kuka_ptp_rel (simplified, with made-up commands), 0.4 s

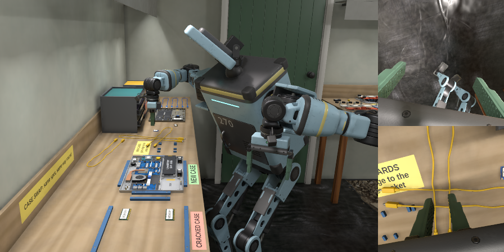R joints 107 120 -81 137 93 -84 53, 238 -492 93, 0 0 -100, -58 -81 -1, 24. L joints 137 90 -93 135 -80 100 -106, 333 389 152, 0 0 -100, 47 -88 0, 110. Torso joints 365. Base. Camera 1128 1029 591, -57 -77 -28, -80 59 1

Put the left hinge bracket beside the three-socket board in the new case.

R: PTP_REL {A1 1.16, A2 12.03, A3 -4.07, A4 -8.57, A5 1.12, A6 1.69, A7 -20.90}
L: PTP_REL {A1 0.22, A2 -0.02, A3 0.22, A4 -0.04, A5 0.24, A6 0.23, A7 0.02}
SET_torso({t1 -1.6})
